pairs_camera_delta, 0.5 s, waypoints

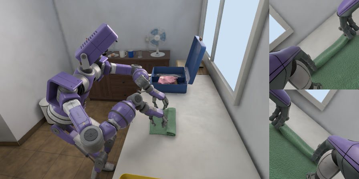R 142 203 921, 21 86 46, 98 -16 -14, 32, tips 15 24 124, 21 70 125, 4 70 125, -13 70 121. L 176 123 1058, 20 87 45, -91 -1 42, 32, tips 15 -23 124, 21 -70 125, 4 -70 125, -12 -71 121. Base. Camera 690, -7 -87 -49

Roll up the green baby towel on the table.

R: position x=-22 y=+1 z=+6 rotation rx=+1.2 ry=-2.6 rz=+4.4 grip=+1 thumb thumb_x=+0 thumb_y=+0 thumb_z=+0 index index_x=+0 index_y=+0 index_z=+0 | L: position x=-22 y=+1 z=+6 rotation rx=+1.0 ry=-2.4 rz=+4.1 grip=+1 thumb thumb_x=+0 thumb_y=+0 thumb_z=+0 index index_x=+0 index_y=-1 index_z=+0 ring ring_x=+0 ring_y=+0 ring_z=+0 | base forward=+0 left=+0 turn_left=+0.0
